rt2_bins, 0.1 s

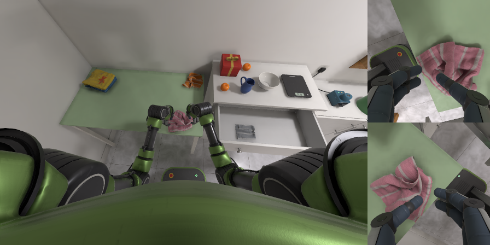R 488 -54 913, -1 1 -100, -80 -60 0, 19, tips 0 -19 145, 12 17 146, -12 18 146. L 478 101 911, 0 0 -100, 87 -50 0, 24, tips 0 21 145, 12 -20 147, -12 -20 147. Base. Head 0 64. Camera 95 0 1683, 43 0 -90, 0 -100 0

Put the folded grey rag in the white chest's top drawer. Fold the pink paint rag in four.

0 125 128 119 128 128 127 215 128 128 128 128 128 128 128 128 128 126 127 118 128 128 129 206 128 128 128 128 128 128 128 128 128 128 128 128 128 128
